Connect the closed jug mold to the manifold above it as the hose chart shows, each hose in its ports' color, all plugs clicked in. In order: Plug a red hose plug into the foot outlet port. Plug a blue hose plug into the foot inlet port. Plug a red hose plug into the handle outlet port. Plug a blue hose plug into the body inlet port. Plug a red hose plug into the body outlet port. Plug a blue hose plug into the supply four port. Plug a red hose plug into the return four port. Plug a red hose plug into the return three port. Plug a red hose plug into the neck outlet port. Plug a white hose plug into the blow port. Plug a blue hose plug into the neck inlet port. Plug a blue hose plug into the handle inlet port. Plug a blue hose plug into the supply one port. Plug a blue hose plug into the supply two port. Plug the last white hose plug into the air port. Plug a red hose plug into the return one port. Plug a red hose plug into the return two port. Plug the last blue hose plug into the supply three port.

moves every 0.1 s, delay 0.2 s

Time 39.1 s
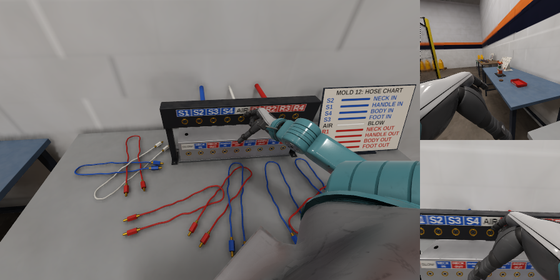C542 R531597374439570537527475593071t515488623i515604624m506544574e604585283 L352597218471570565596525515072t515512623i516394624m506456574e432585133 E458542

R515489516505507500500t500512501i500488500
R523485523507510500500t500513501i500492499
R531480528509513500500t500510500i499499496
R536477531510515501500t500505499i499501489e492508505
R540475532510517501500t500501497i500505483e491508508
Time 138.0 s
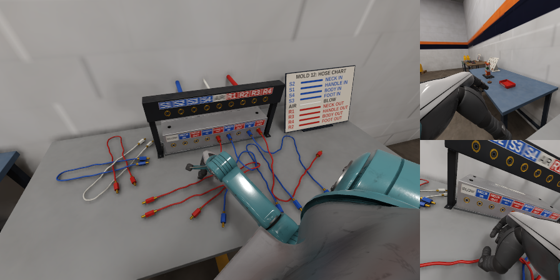C542 R486642359463593506506496600014t517527607i517568608m506543574e554615282 L352596217471570565596525515072t515512623i516394624m506456574e432585133 E458542

R461495464500482504500
R462494462500482504500e500499503
R464493461501482504500e500499504
R467495462501483504500e498500502
R472501467500486504500
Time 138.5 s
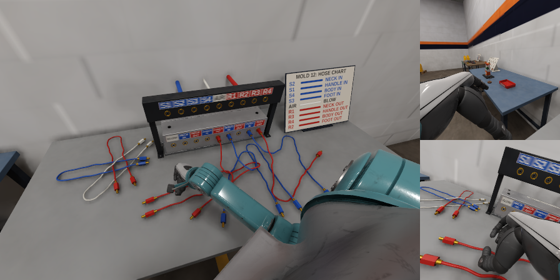C542 R465639339457590494473494596014t517527607i517568608m506543574e554615283 L352596218471570565596525515072t515512623i516394624m506456574e432585133 E458542

R477508473500489503500
R484516482500493502500
R489520490
R494518496500499501500e499500500
R497512499e502499505
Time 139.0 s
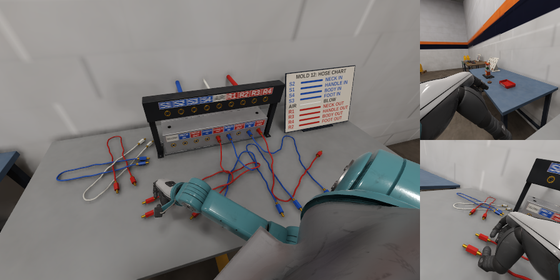C542 R454644327455588487458492590014t517527607i517568608m506543574e552616281 L352596217471570565596525515072t515512623i516394624m506456574e432585133 E458542

R499506501
R500502500
hold
hold
hold
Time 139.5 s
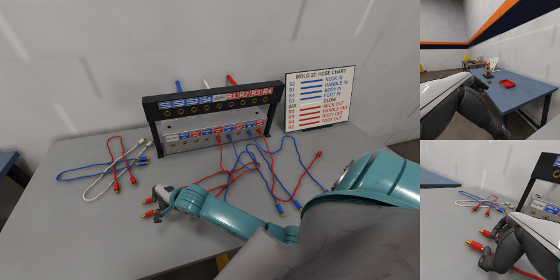C542 R453648326454588487457491590014t517527607i517568608m506543574e552616282 L352596217471570565596525515072t515512623i516394624m506456574e432585133 E458542

R498503500499500500500
R495508499
R491514498e494500504
R489518497499500500500e494499508
R490518498e493500506
R493516498e495500505
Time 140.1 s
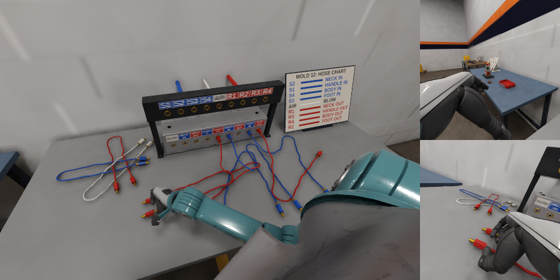C542 R449653325454588486457493590014t517527607i517568608m506543574e550615283 L352596217471570565596525515072t515512623i516394624m506456574e432585133 E458542

R496511497e498499506
R498506499e500498506
R499503500e500499503
R500502500e500500501
hold
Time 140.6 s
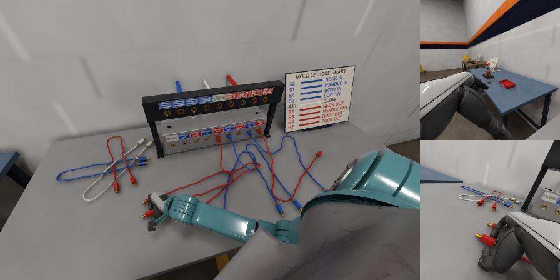C542 R447658325454588486457492590014t517527607i517568608m506543574e549615286 L352596218471570565596525515072t515512623i516394624m506456574e432585133 E458542

hold
Rt501505500i501495500
hold
Ri500495500
Rt500502500i500495500
Ri499500500
